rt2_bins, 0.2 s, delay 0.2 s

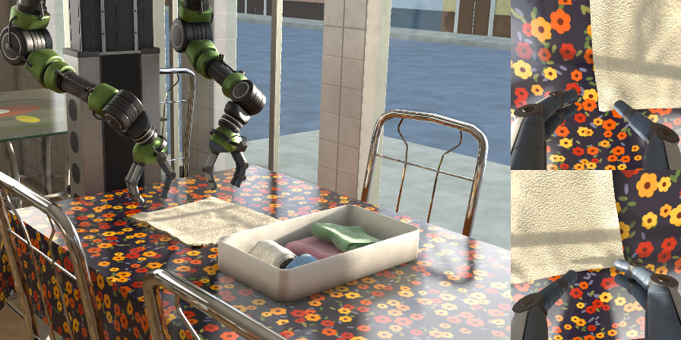R 256 -72 834, 0 0 -100, 0 -100 0, 53, tips 0 -35 146, 12 35 147, -12 34 147. L 258 145 834, 0 0 -100, 0 -100 0, 52, tips 0 35 146, 12 -34 146, -12 -34 146. Base. Camera 1882 -880 1391, -79 55 -26, 57 82 2

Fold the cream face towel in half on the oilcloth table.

0 130 126 135 128 128 136 149 128 128 128 128 128 128 128 128 128 130 129 135 128 128 120 148 128 128 128 128 128 128 128 128 128 128 128 128
